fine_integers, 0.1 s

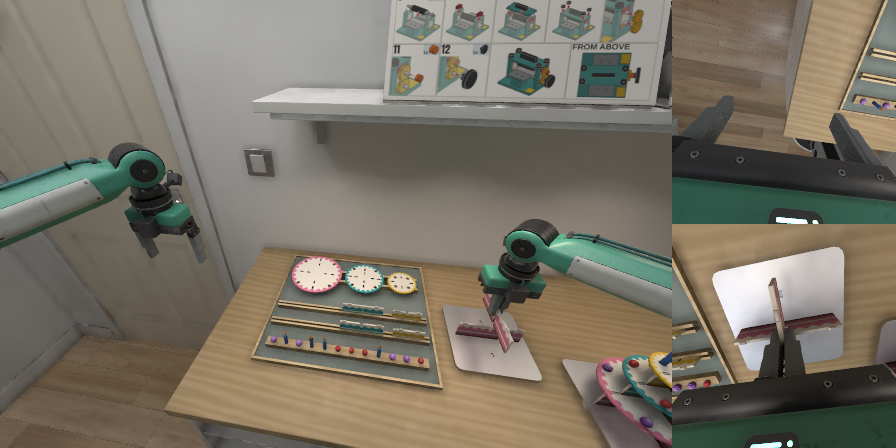R 597 -303 100, 0 0 -100, -1 -100 0, 3. L 528 438 236, 0 0 -100, 0 -100 0, 110. Base. Camera 143 14 613, 82 13 -55, 15 -99 0
59695,-30290,9985,31378,-85,-52,295,52820,43819,23623,31406,-1,-30,11000,0,0,0

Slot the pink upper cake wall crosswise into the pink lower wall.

59663,-30344,9944,31427,-15,-6,44,52807,43794,23638,31412,-2,-13,11000,10,15,2
